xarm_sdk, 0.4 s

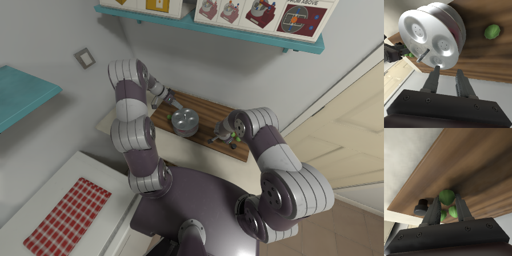R 440 -74 39, 32 -27 -91, 65 76 1, 36. L 502 267 179, 25 -52 -82, 62 74 -28, 40. Base. Head 18 57. Camera 9 23 770, 51 16 -84, 30 -95 0
right.set_servo_cartesian([440.4, -74.0, 38.6, 179.6, 24.7, 139.5])
right.set_gripper_position(326)
left.set_servo_cartesian([501.8, 266.6, 178.6, -161.4, 30.3, 149.7])
left.set_gripper_position(358)
base.move(0.0, 0.0, 0.0)
head.move(17.6, 57.3)

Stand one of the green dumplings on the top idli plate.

right.set_servo_cartesian([440.4, -73.3, 38.8, 179.6, 24.6, 139.7])
right.set_gripper_position(319)
left.set_servo_cartesian([501.7, 266.6, 178.8, -161.4, 30.3, 149.7])
base.move(0.1, 0.0, 0.0)
